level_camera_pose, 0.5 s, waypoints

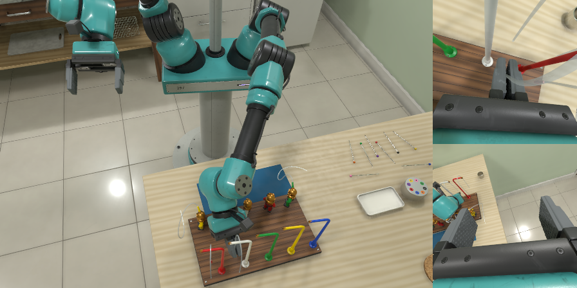R -275 518 560, 6 43 -90, -100 -4 -8, 94. L 57 857 297, 24 66 -71, -93 -6 -36, 3. Camera 935, 1 79 61, 100 -1 0
R431630390506543410400496492094 L514714324524566429407494464003

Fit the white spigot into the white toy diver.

R431629390 L514692347547531417419477445000
